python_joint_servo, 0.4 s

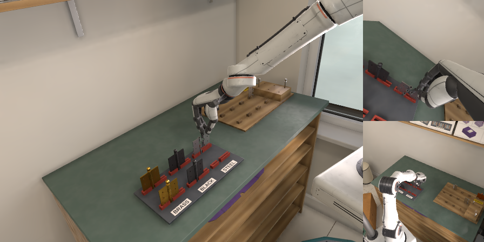R joints -34 12 119 -60 20 65, 575 306 107, 7 1 -100, 97 23 8, 0, tips 21 55 176, 33 74 178, 9 75 177, -14 61 79, -31 59 72. Torso joints 526. Base. Camera -154 782 671, 76 -39 -51, -51 -85 -11
arm.servo_j([-0.595, 0.203, 2.076, -1.040, 0.342, 1.126])
arm.gripper.move(0.000)
arm.move_thumb(0.021, 0.055, 0.176)
arm.move_index(0.033, 0.074, 0.178)
arm.move_middle(0.009, 0.075, 0.177)
arm.move_ring(-0.014, 0.061, 0.079)
arm.move_little(-0.031, 0.059, 0.072)
torso.move(0.526)
base.move(0.000, 0.000, 0.000)

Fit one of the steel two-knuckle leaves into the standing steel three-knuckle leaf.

arm.servo_j([-0.591, 0.223, 2.081, -1.080, 0.321, 1.197])
arm.move_thumb(0.024, 0.072, 0.170)
arm.move_index(0.031, 0.064, 0.174)
arm.move_middle(0.008, 0.068, 0.174)
